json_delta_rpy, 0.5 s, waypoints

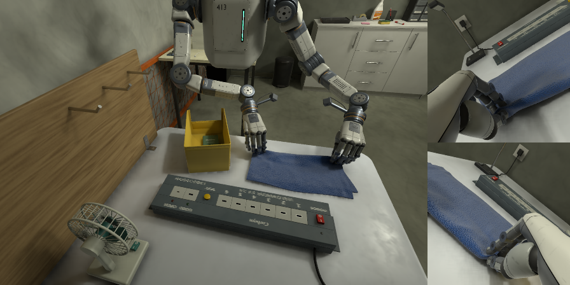R 340 171 746, 26 20 -94, 91 29 31, 0, tips 17 38 125, 26 50 126, 5 52 126, -12 47 122, -28 49 109. L 335 424 747, 31 -21 -93, -94 7 -34, 0, tips 17 -43 121, 22 -59 125, 4 -56 125, -12 -52 121, -27 -54 109. Camera 959 167 1259, -75 -22 -62, -25 97 -3

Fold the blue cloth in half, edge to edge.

{"right": {"position": {"x": 0.3, "y": 0.1, "z": 0.4}, "rotation": {"roll": 0.0, "pitch": 0.0, "yaw": 0.1}, "grip": 0.26, "thumb": {"thumb_x": -1.8, "thumb_y": -16.0, "thumb_z": -1.5}, "index": {"index_x": -5.7, "index_y": 20.2, "index_z": 0.5}, "middle": {"middle_x": -0.5, "middle_y": 20.7, "middle_z": -0.1}, "ring": {"ring_x": -1.2, "ring_y": 24.1, "ring_z": 0.2}, "little": {"little_x": -0.3, "little_y": 23.2, "little_z": 0.5}}, "left": {"position": {"x": 0.5, "y": 0.1, "z": 0.5}, "grip": 0.29, "thumb": {"thumb_x": -2.0, "thumb_y": 22.0, "thumb_z": 3.1}, "index": {"index_x": -1.1, "index_y": -13.4, "index_z": 0.1}, "middle": {"middle_x": 0.0, "middle_y": -13.4, "middle_z": 0.1}, "ring": {"ring_x": 0.0, "ring_y": -17.0, "ring_z": 0.2}, "little": {"little_x": -2.2, "little_y": -19.0, "little_z": 0.2}}}
